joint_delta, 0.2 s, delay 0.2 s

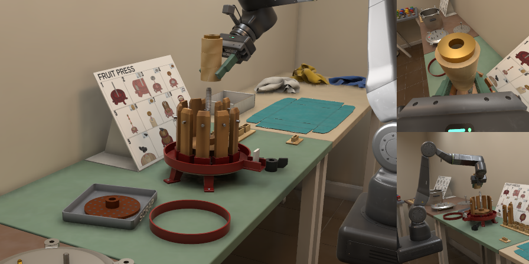R joints 16 23 77 53 80 85, 554 -2 292, 28 74 -62, 93 -36 -1, 50. Torso joints 378. Base. Camera -51 1274 542, 43 -86 -28, -89 -45 2

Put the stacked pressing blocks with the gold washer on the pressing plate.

R514536469501524471490 B500500500
